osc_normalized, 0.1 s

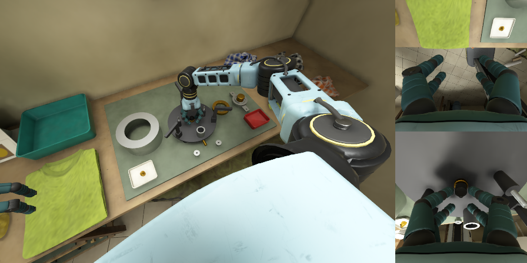R 475 -253 75, -21 8 -97, -37 -93 0, 24, tips 19 -20 131, 19 20 131, -19 20 131, -19 -20 131. L 346 294 313, 0 -3 -100, -11 -99 3, 62, tips 19 39 131, 19 -39 131, -19 -39 131, -19 39 131. Base. Head -34 59. Camera 110 -37 664, 43 -29 -86, -56 -83 0

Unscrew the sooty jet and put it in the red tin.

[-0.001, 0.002, 0.002, 0.000, 0.000, 0.000, 0.69, 0.000, 0.024, -0.002, 0.000, -0.038, -0.006, 0.000, -0.027, -0.001, 0.000, 0.031, 0.000, 0.000, 0.000, 0.000, 0.000, 0.000, 0.000, -0.11, 0.000, 0.000, 0.000, 0.000, 0.000, 0.000, 0.000, 0.000, 0.000, 0.000, 0.000, 0.000, 0.000, 0.000, 0.000, 0.000, 0.000]
